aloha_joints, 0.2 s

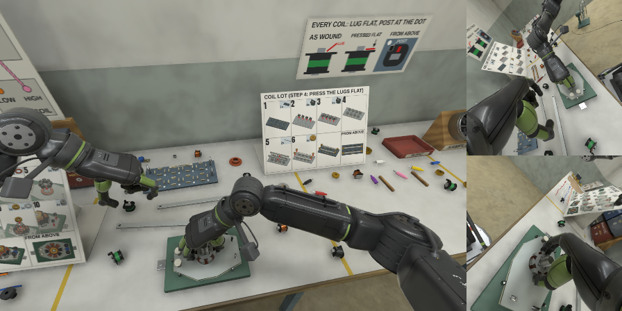R joints 60 15 -79 100 77 -62 -30, 339 107 842, 5 2 -100, -30 95 0, 52, tips 16 13 124, 24 80 125, 6 79 126, -10 42 56, -22 42 51. L joints 31 65 -11 123 100 -87 -25, 360 256 1005, -1 0 -100, -36 93 0, 37, tips 15 -11 114, 15 -83 115, 6 -43 74, -10 -40 66, -21 -39 60. Torso joints 406. Base. Head 6 41. Camera 106 11 1383, 75 7 -66, 10 -100 0
[0.547, 1.141, -0.196, 2.139, 1.747, -1.514, -0.434, 0.39, 0.015, -0.011, 0.114, 0.015, -0.083, 0.115, 0.006, -0.043, 0.074, -0.010, -0.040, 0.066, -0.021, -0.039, 0.060, 1.047, 0.254, -1.386, 1.754, 1.337, -1.091, -0.527, 0.54, 0.016, 0.013, 0.124, 0.024, 0.080, 0.125, 0.006, 0.079, 0.126, -0.010, 0.042, 0.056, -0.022, 0.042, 0.051, 0.406, 0.000, 0.000, 0.000, 0.099, 0.719]

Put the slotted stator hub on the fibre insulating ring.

[0.547, 1.141, -0.195, 2.140, 1.747, -1.514, -0.433, 0.39, 0.015, -0.011, 0.114, 0.015, -0.083, 0.115, 0.006, -0.044, 0.074, -0.010, -0.040, 0.066, -0.021, -0.039, 0.060, 1.046, 0.254, -1.387, 1.753, 1.336, -1.091, -0.527, 0.60, 0.016, 0.011, 0.124, 0.024, 0.082, 0.125, 0.006, 0.082, 0.126, -0.010, 0.042, 0.056, -0.022, 0.042, 0.051, 0.406, 0.000, 0.000, 0.000, 0.101, 0.718]
